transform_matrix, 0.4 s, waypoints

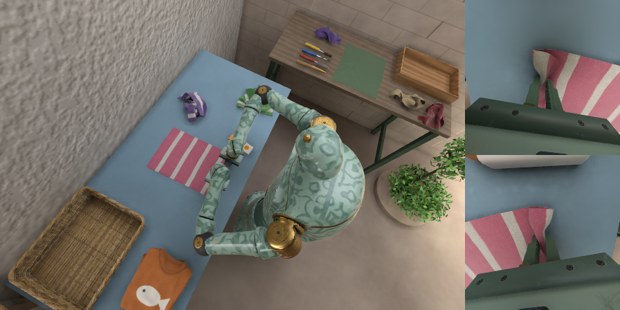R 401 -72 15, 7 -1 -100, -100 1 -7, 13. L 406 77 16, 7 -1 -100, 100 1 7, 13. Base. Camera 295 417 1148, 8 -43 -90, -90 -42 12
right matrix: -0.006 -0.997 0.071 0.401 -1.000 0.005 -0.007 -0.072 0.006 -0.071 -0.997 0.015; gripper: 0.013
left matrix: -0.004 0.997 0.075 0.406 1.000 0.005 -0.008 0.077 -0.008 0.075 -0.997 0.016; gripper: 0.013
base: 0.000 0.000 0.000

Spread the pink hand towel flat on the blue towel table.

right matrix: -0.006 -0.998 0.068 0.397 -1.000 0.006 -0.008 -0.072 0.008 -0.068 -0.998 0.013; gripper: 0.006
left matrix: -0.004 0.998 0.069 0.401 1.000 0.005 -0.003 0.077 -0.003 0.069 -0.998 0.013; gripper: 0.006
